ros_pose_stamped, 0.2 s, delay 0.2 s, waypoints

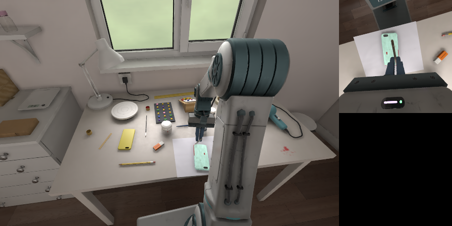R 411 -87 858, -27 7 -96, 25 97 0, 5. Base. Head -11 42. Camera 5 134 1421, 72 -14 -67, -20 -98 0
pose: {position: {x: 0.4112, y: -0.0868, z: 0.8581}, orientation: {x: -0.122, y: -0.982, z: -0.019, w: 0.141}}
gripper: {position: 0.0050}
base: {forward: 0.0000, left: 0.0000, turn_left: 0.000}
head: {pan: -0.197, tilt: 0.740}

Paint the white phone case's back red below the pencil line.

pose: {position: {x: 0.4057, y: -0.1001, z: 0.8579}, orientation: {x: -0.117, y: -0.983, z: -0.019, w: 0.141}}
gripper: {position: 0.0004}
base: {forward: -0.0001, left: 0.0000, turn_left: 0.000}
